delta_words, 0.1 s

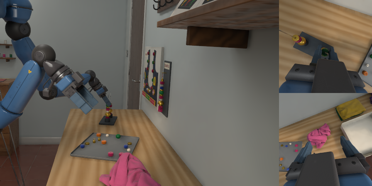R -156 199 889, 70 71 -2, -3 0 -100, 94. L -188 376 1766, 55 82 14, 26 0 -97, 26. Camera 515, 1 16 99, 100 -5 0

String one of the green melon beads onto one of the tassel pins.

R right 0 L right 0 open 14
